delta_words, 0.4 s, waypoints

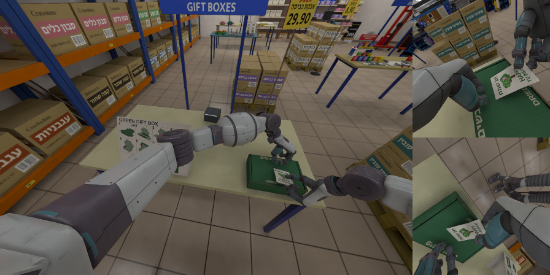R 374 586 301, -37 51 78, -18 78 -59, 9, tips 21 38 153, 23 81 155, 9 54 93. L 396 621 436, -3 99 -16, -99 0 17, 0, tips 24 -42 151, 24 -72 152, 9 -54 87. Base. Head 8 45. Camera 1499, 0 71 71, 100 0 0

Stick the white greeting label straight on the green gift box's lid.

R right 1 down 1 away 1 tipaway 0 open 1t500500500i499500500m500500500 L right 2 down 7 tipaway 0 open 18t497512503i498491502m500499505 B500500500
